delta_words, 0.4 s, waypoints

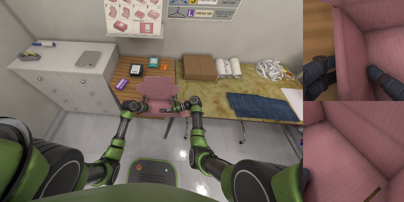R 118 775 485, -60 53 60, 61 -18 77, 120, tips 0 -68 146, 12 70 146, -12 67 147. L -60 774 469, 2 79 62, 96 16 -23, 30, tips 0 26 145, 12 -22 145, -12 -21 146. Base. Camera 1543, 0 84 55, 100 0 0

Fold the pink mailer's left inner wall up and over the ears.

R down 11 near 2 tipaway 1 tipright 3 close 1t500499500i500496501m500500500 L left 3 up 1 away 1 tipaway 0 close 21t500490498i500508499m500506499 B500500500
